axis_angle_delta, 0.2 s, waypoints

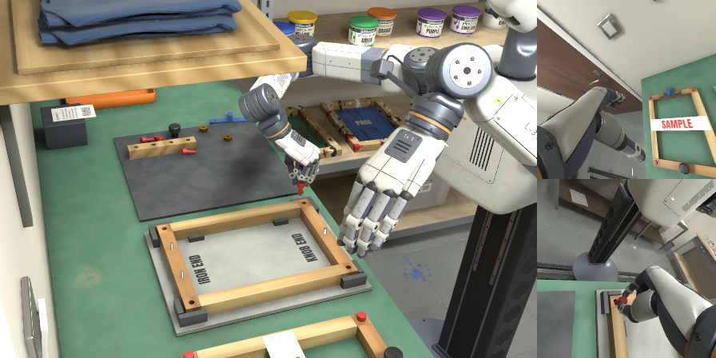R 374 -252 101, -1 0 -100, -73 68 0, 4, tips 15 34 124, 15 61 125, 6 45 62, -10 43 56, -22 42 51. L 611 255 412, 0 0 -100, -97 -24 0, 96, tips 15 12 123, 21 -106 124, 4 -106 125, -13 -107 122, -28 -104 102. Base. Camera 1096 750 924, -44 -70 -56, -86 50 5

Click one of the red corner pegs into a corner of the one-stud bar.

right position: -0.5 1.2 -0.6; rotation: 0.14 0.11 0.98 3.0; gripper: 0.0; thumb: 0.1 1.4 -0.4; index: 0.2 -1.4 -0.4; middle: 0.0 0.0 0.0; ring: 0.0 0.0 0.0; little: 0.1 0.0 0.0
left position: 0.0 0.0 0.0
base: 0.0 0.0 0.0
